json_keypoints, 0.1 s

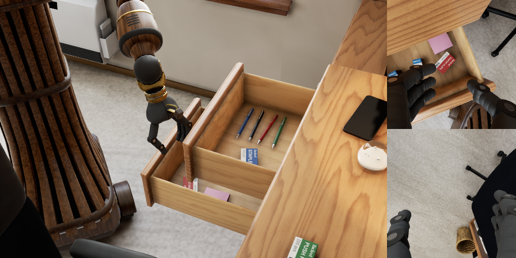R 661 -453 824, 0 0 -100, 0 100 0, 126, tips 0 -75 145, 23 74 147, 0 74 147, -23 74 147. L 280 354 590, 32 12 -94, 32 -95 -1, 49, tips 0 34 145, 23 -32 146, 0 -33 146, -23 -33 146. Camera 1294 129 1635, -69 20 -69, 33 94 -6
{"right": {"points": [660.7, -452.8, 944.4, 660.6, -525.9, 824.4, 660.6, -379.8, 824.4], "thumb": [0.0, -75.3, 145.1], "index": [23.0, 73.6, 146.7], "middle": [0.0, 73.6, 146.7], "ring": [-23.0, 73.6, 146.7]}, "left": {"points": [240.8, 340.6, 702.4, 290.7, 321.9, 589.5, 268.7, 387.1, 589.9], "thumb": [0.0, 34.0, 144.6], "index": [23.0, -32.5, 146.4], "middle": [0.0, -32.6, 146.4], "ring": [-23.0, -32.6, 146.5]}}

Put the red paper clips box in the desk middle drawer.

{"right": {"points": [660.9, -452.5, 944.4, 660.8, -525.6, 824.4, 660.9, -379.5, 824.4]}, "left": {"points": [237.5, 337.3, 728.1, 287.3, 318.1, 615.2, 265.4, 383.7, 615.5], "thumb": [0.0, 34.4, 144.7], "index": [23.0, -32.7, 146.4], "middle": [0.0, -32.8, 146.5], "ring": [-23.0, -32.2, 146.5]}}
